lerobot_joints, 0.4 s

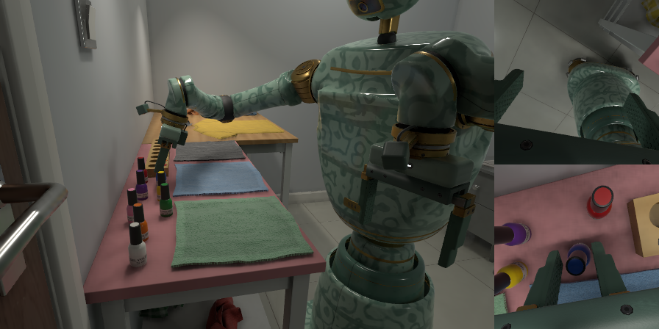R joints 65 56 -44 113 98 -121 102, 551 -336 859, 32 -10 -94, -33 -94 -1, 33. L joints 102 65 -79 137 137 -120 113, 380 250 908, -1 0 -100, 0 -100 0, 110. Torso joints 205. Base. Camera 764 450 1132, -50 -80 -32, -85 53 2
{"right_j1.pos": 64.5, "right_j2.pos": 56.4, "right_j3.pos": -44.0, "right_j4.pos": 112.5, "right_j5.pos": 98.1, "right_j6.pos": -121.2, "right_j7.pos": 102.1, "right_grip.pos": 30, "left_j1.pos": 102.0, "left_j2.pos": 65.3, "left_j3.pos": -79.0, "left_j4.pos": 137.3, "left_j5.pos": 136.8, "left_j6.pos": -119.6, "left_j7.pos": 112.9, "left_grip.pos": 100, "t1.pos": 205.1, "forward.pos": 0.0, "left.pos": 0.0, "turn_left.pos": 0.0}

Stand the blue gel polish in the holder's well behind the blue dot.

{"right_j1.pos": 64.4, "right_j2.pos": 56.3, "right_j3.pos": -44.1, "right_j4.pos": 112.7, "right_j5.pos": 97.4, "right_j6.pos": -121.2, "right_j7.pos": 102.2, "right_grip.pos": 28, "left_j1.pos": 102.0, "left_j2.pos": 65.3, "left_j3.pos": -79.0, "left_j4.pos": 137.3, "left_j5.pos": 136.8, "left_j6.pos": -119.6, "left_j7.pos": 112.9, "left_grip.pos": 100, "t1.pos": 205.1, "forward.pos": 0.1, "left.pos": -0.1, "turn_left.pos": 0.0}
